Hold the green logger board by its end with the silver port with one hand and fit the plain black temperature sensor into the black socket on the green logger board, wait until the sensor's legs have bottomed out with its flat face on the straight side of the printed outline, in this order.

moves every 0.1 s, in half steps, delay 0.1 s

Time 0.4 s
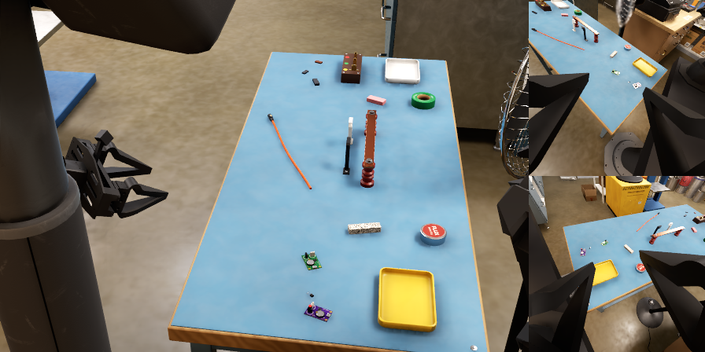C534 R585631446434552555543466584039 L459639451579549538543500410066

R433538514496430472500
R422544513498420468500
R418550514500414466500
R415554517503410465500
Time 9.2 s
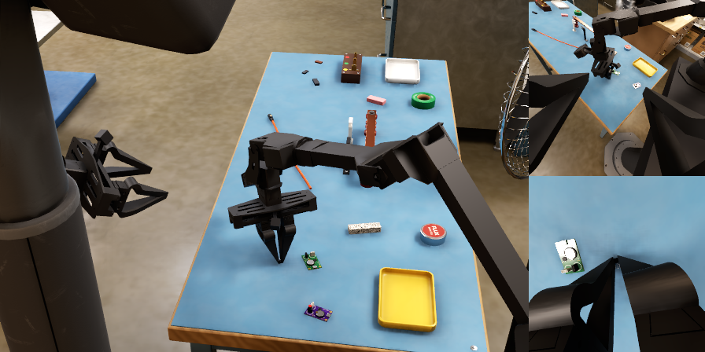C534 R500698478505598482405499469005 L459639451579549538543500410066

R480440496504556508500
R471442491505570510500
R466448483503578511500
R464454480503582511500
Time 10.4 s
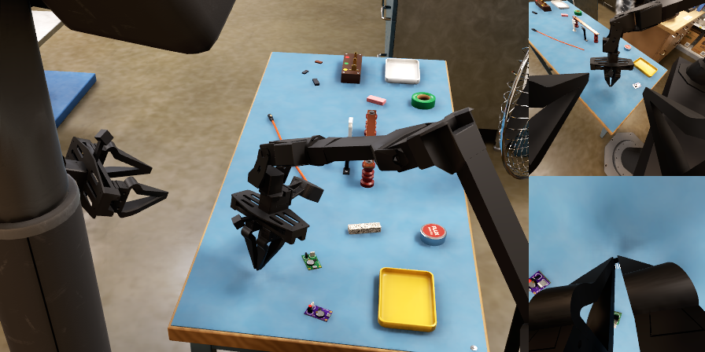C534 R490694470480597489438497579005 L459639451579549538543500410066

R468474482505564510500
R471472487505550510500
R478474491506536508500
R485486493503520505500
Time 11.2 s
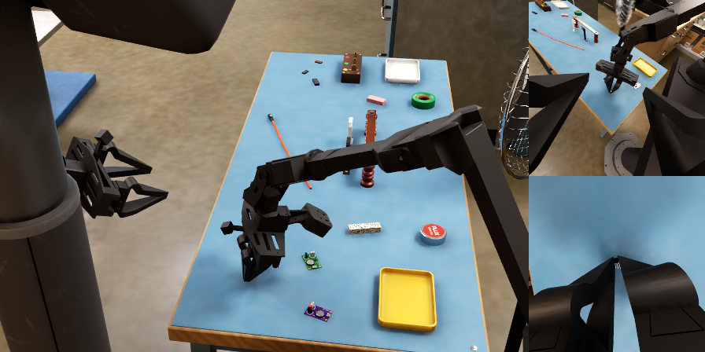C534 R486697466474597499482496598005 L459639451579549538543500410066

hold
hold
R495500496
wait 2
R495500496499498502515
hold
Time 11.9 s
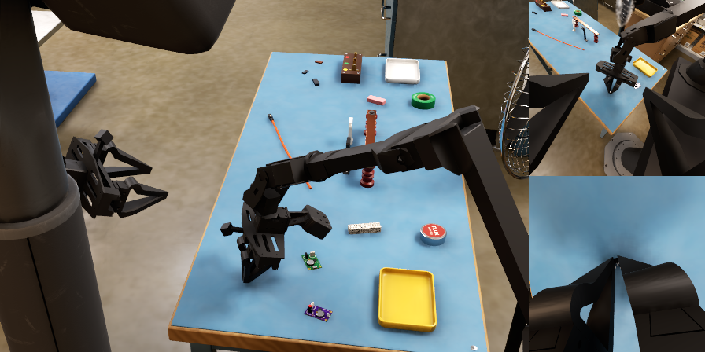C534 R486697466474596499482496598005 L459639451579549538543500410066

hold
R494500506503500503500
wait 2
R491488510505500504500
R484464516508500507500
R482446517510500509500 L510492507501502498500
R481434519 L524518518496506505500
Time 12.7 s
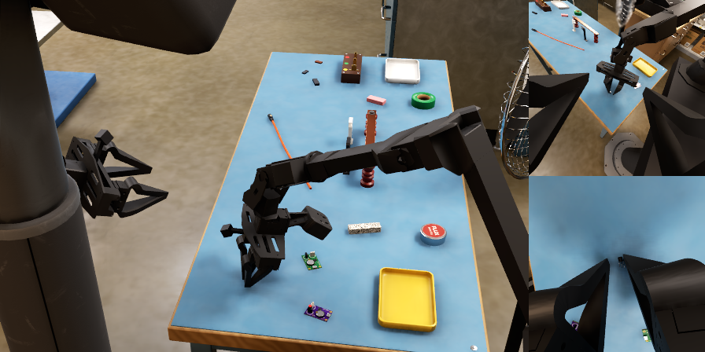C534 R486697465474597498481497598018 L459639451579549538543500410066

R488422519511498512500 L542552528491512514462
R497414518514494515500 L556582536488516524500
R509422518521482519500 L565600539487520529500
R524438516530468524500 L574610538488522532500
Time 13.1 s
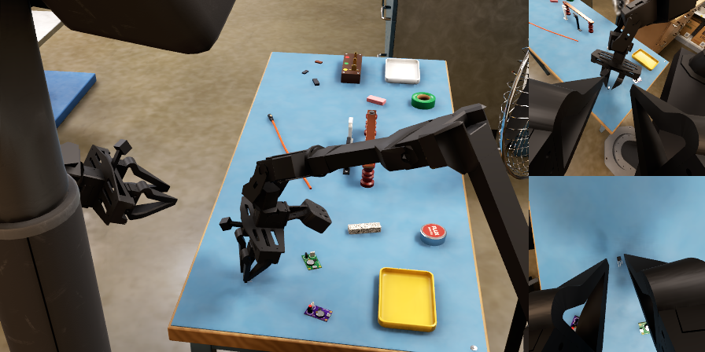C534 R485692465472596500480494598020 L464647453577556530538498408028

R534454517542454528528 L578610537490522532500
R540460519552446527500 L578608537492522531500
R545464518560444523500 L577602535497520530500
R546464514567446515500 L576598532500518527500
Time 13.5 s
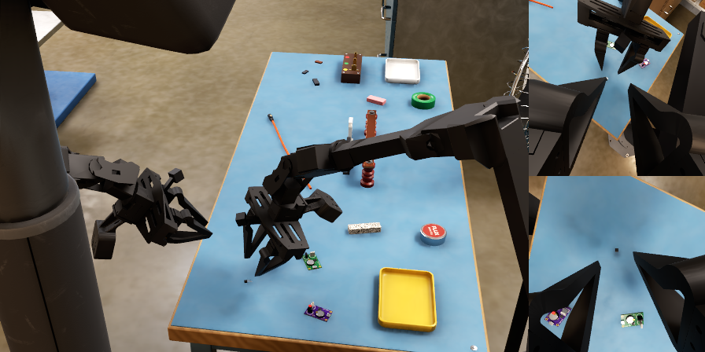C534 R490688466461592508458474587048 L474668458567572517528496404028

R544464512573448508500 L568586524501514523500
R543466509578452499500 L550570516501510517500
R546464514582470494500 L533544508
R554460521588496492500 L521514507503504503500
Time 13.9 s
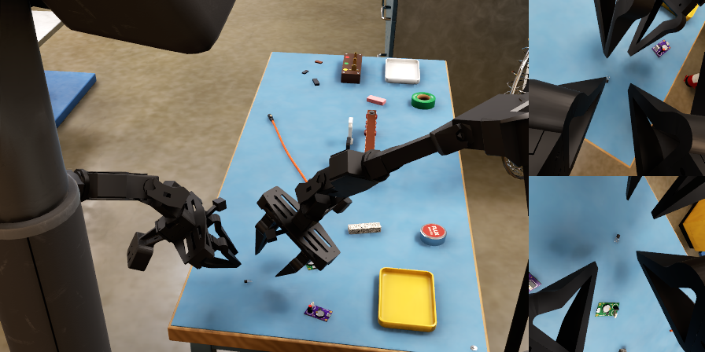C534 R497687467452584525434446553048 L483686462556582510521497402028

R555460517588504486500
R551464505581494475500
R546470500571482460500
R542472501565474447500
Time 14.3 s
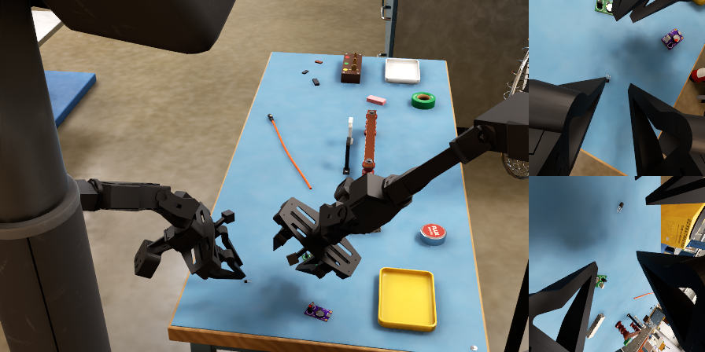C534 R506685469457570558426436522048 L484691463553584509520498402028

R539474504559472439500
R541480502555474433500
R539484502548478435500
R537488501541482437500
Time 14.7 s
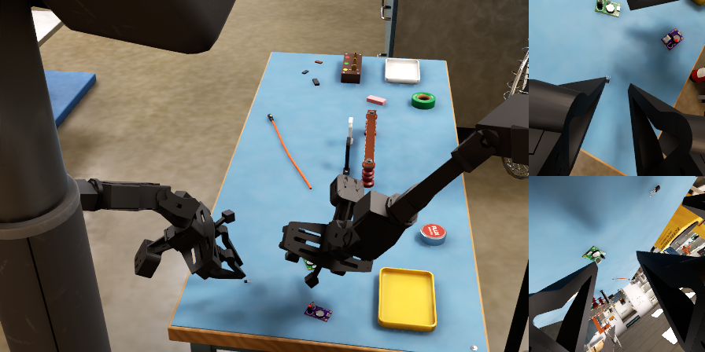C534 R513684469469561573408463491048 L484691463553584509519498402028

R527494502531486449500
R513502506520490462500
R502504507511494478500
hold
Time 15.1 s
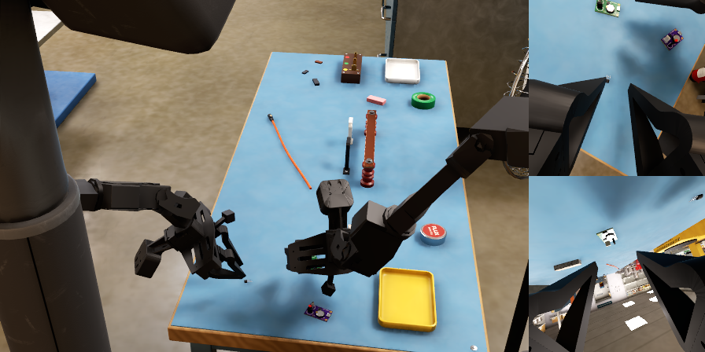C534 R518683470480555581402496478048 L484691463553584509519498402028

R490494505
hold
hold
hold
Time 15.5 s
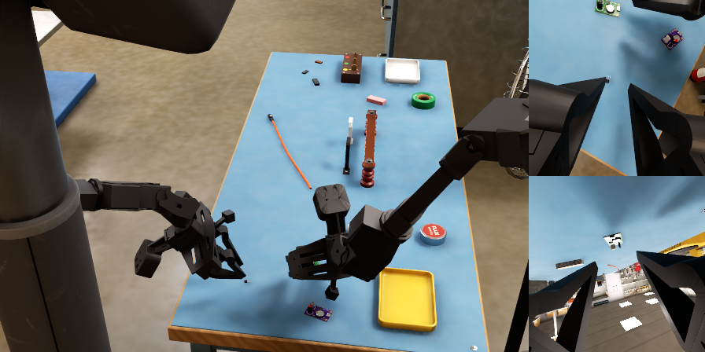C534 R519685470482555581403501478048 L484691463553584509519498402028

L520490509504496495489
L524504516504492495500
L531516522504490495500
L532516525504490495500
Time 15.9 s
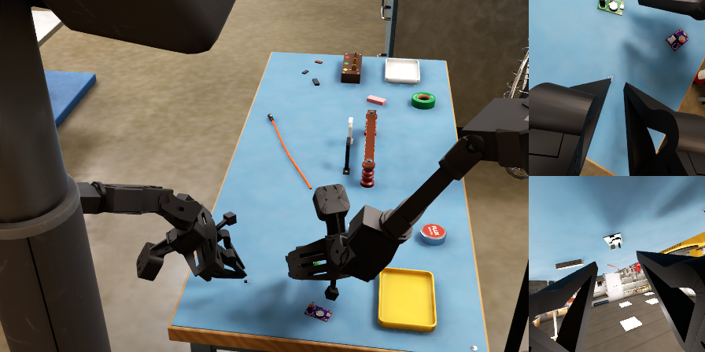C534 R519685470482555581403501478048 L485694464553584510522498403017

L528504519504492495500
hold
hold
hold
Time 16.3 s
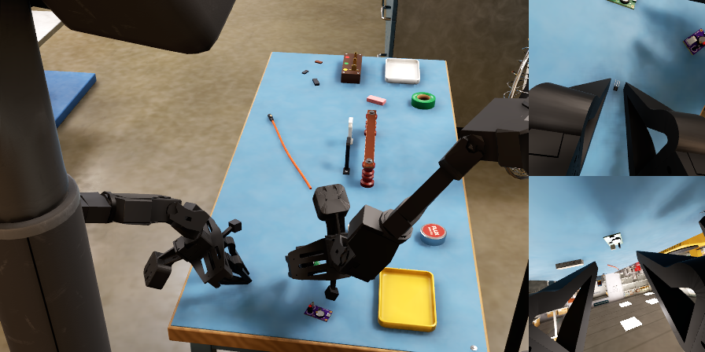C534 R519685470482555581403501478048 L487698466552585512527497404017

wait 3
L516476503
L515480505
hold
hold
L515474505504502495500
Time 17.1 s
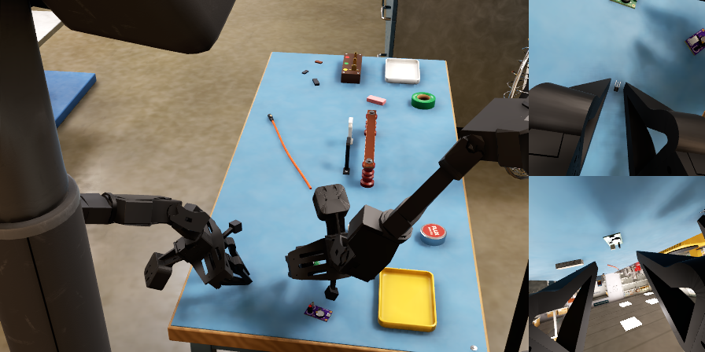C534 R519685470482555581403501478048 L487699466552585512527498404017

hold
hold
hold
hold
L512482502501500496500
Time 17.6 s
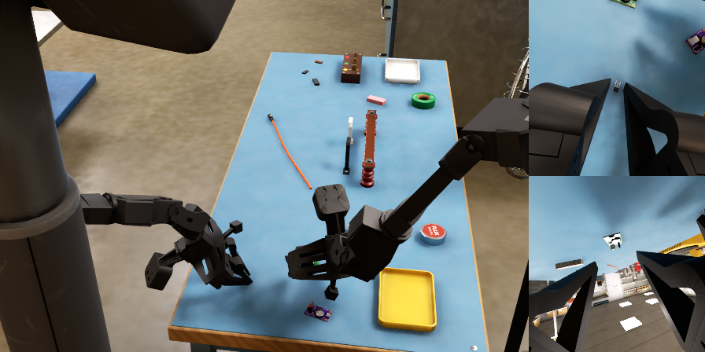C534 R519685470482555581403501478048 L487699466552585512526498404017

L510486501
L510488501
hold
hold
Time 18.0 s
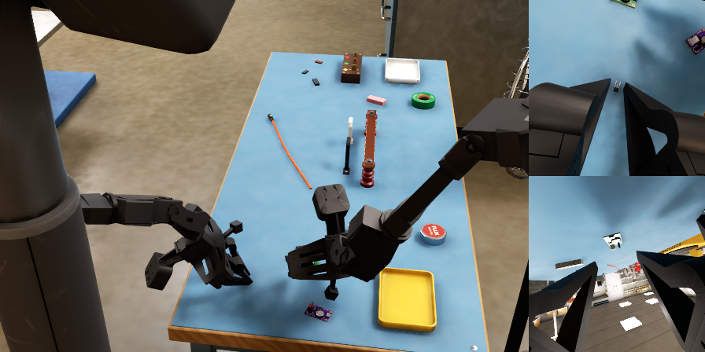C534 R519685470482555581403501478048 L487699466552585512526497404017

hold
hold
hold
hold
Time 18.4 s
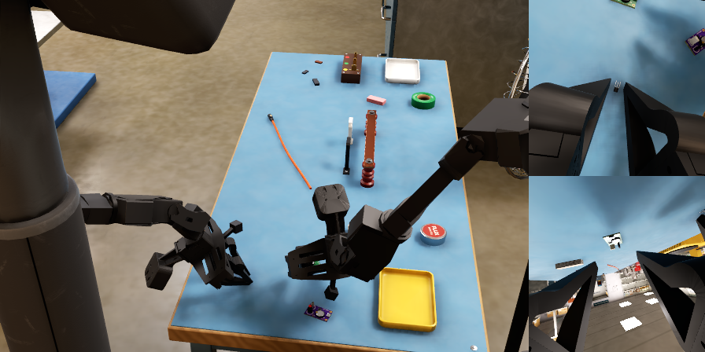C534 R519685470482555581403501478048 L487699466552585512527497404017

L515462505504500493500
L521440507507500490500
L521434507
hold
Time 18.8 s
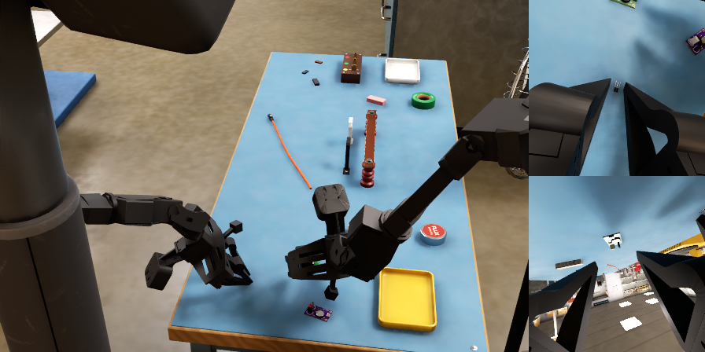C534 R519685470482555582403501478048 L487699466552585512527497404017

hold
hold
hold
hold
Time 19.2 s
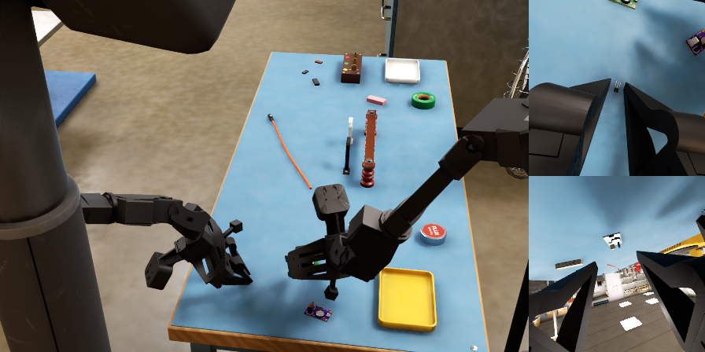C534 R519685470482555582403501478048 L487699467552585512527497404017

hold
L517436505
L513438504507502492500
L511438504
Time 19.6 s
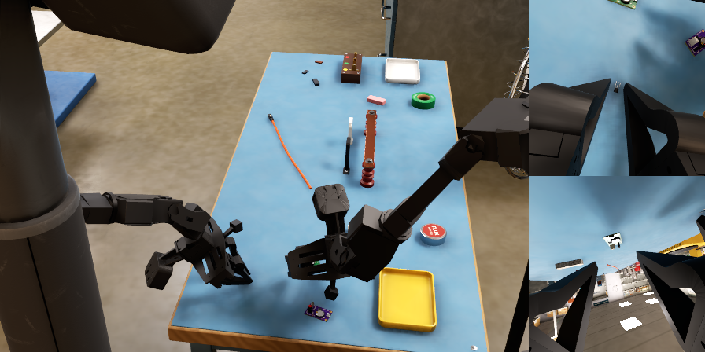C534 R519685470482555582403501477048 L487699467552585512527497404017

hold
hold
hold
hold
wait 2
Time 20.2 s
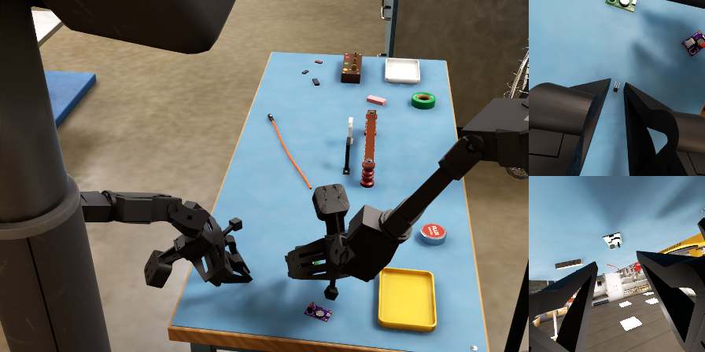C534 R519685470482555582403501477048 L487698466552585512526498404017

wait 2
L508470500506502495500
L504488499503502499500
L503494499
L504496499
L504496499501500498500
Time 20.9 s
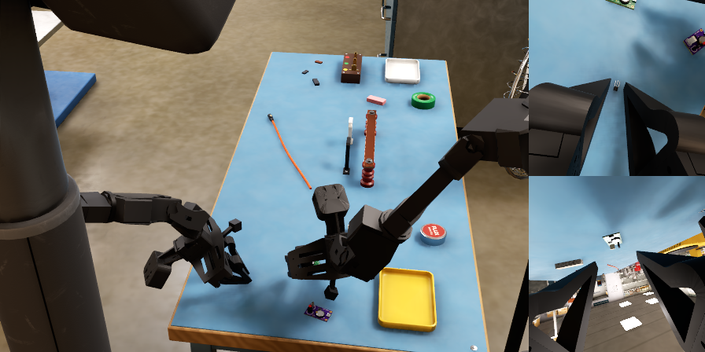C534 R519685470482555582403501477048 L486698466551585512526498403017

L506492502501500498500
hold
hold
hold
hold
hold
L506490502
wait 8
L506488502501500498496
hold
hold
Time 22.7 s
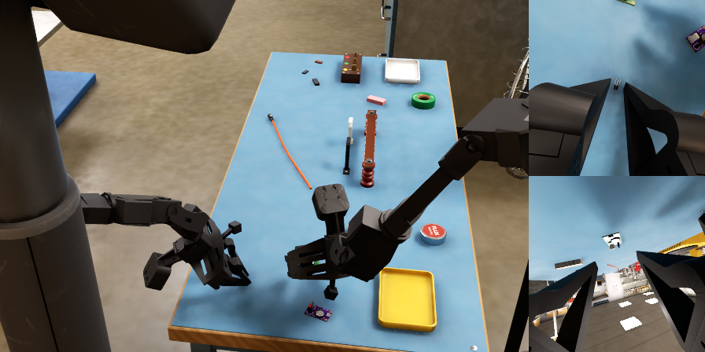C534 R519685470482555582403501477048 L486699466551585512526498403016

hold
L505488506503500499496
hold
hold
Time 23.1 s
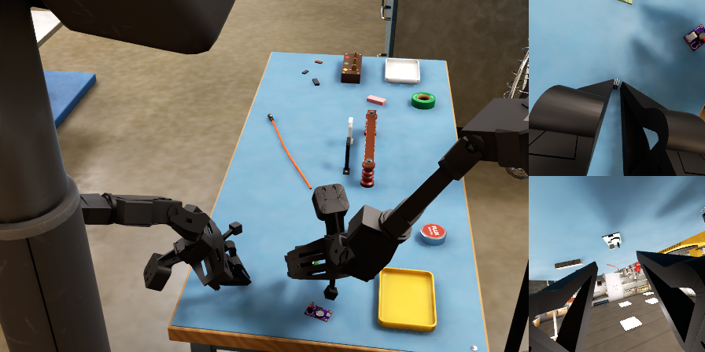C534 R519685470482555582403501477048 L487699465551585511525497403009

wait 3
L504488508503498497503
L504488508503498497503
L504488508503498497503
L505488506501500498494
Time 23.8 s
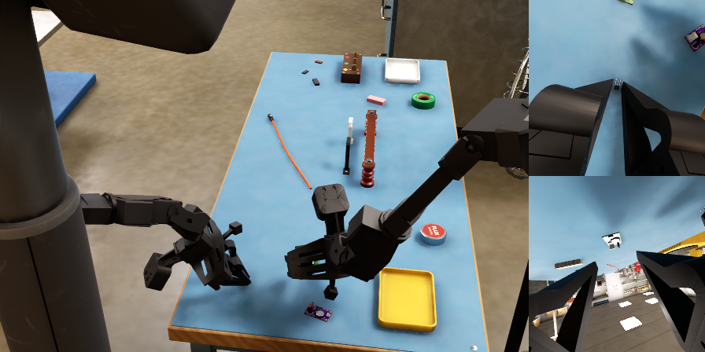C534 R519685470482555582403501477048 L487699466551585512526498403012

hold
hold
hold
L504488508503498497497
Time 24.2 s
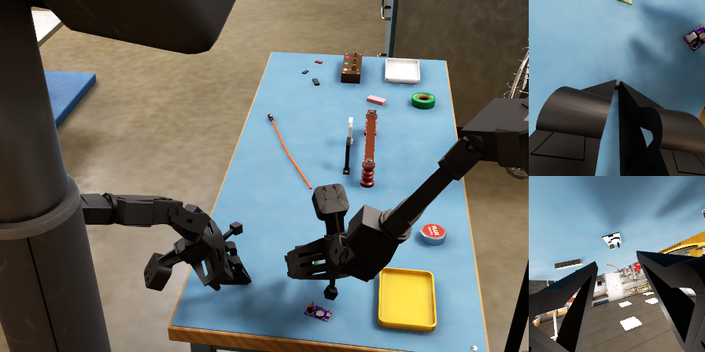C534 R519685470482555582403501477048 L487699465551585511525497403004

hold
hold
L502488507501500498507
L503488505501500498500
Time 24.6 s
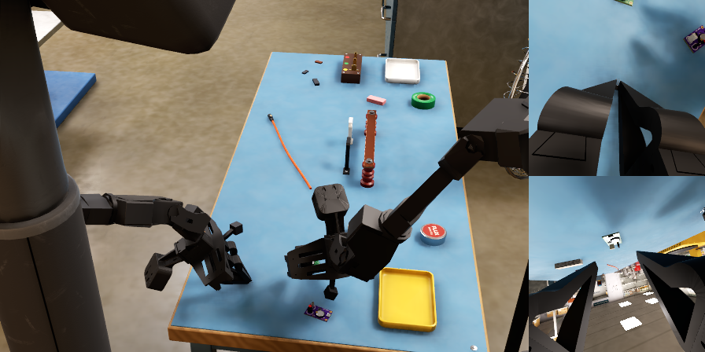C534 R519685470482555582403501477048 L487699466551585512526498403004

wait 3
L503466511504500495500
L503444518506500494500
L506424521507500492500
L509410524507498490500
L511406524
